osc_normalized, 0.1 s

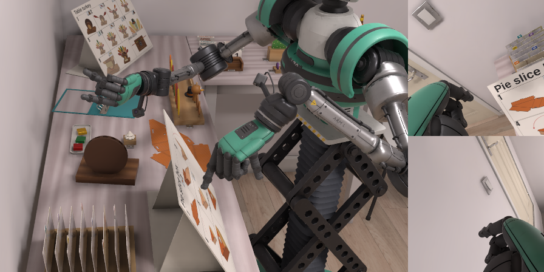R 660 -43 364, 92 -19 35, 24 97 -10, 72, tips 15 -12 123, 16 106 124, 6 43 75, -10 40 66, -21 39 60. L 458 382 323, 0 0 -100, -100 0 0, 72, tips 15 12 123, 16 -105 124, 6 -43 75, -10 -40 66, -21 -39 60. Base. Camera 902 1258 978, -34 -80 -50, -93 36 5

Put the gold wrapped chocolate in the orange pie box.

[0.038, -0.207, -0.188, 0.381, 0.244, -0.174, -0.49, 0.000, 0.000, 0.000, 0.000, 0.000, 0.000, 0.000, 0.000, 0.000, 0.000, 0.000, 0.000, 0.000, 0.000, 0.000, 0.000, 0.000, 0.000, 0.000, 0.000, 0.000, -0.49, 0.000, 0.000, 0.000, 0.000, 0.000, 0.000, 0.000, 0.000, 0.000, 0.000, 0.000, 0.000, 0.000, 0.000, 0.000, 0.000, 0.000, 0.000]
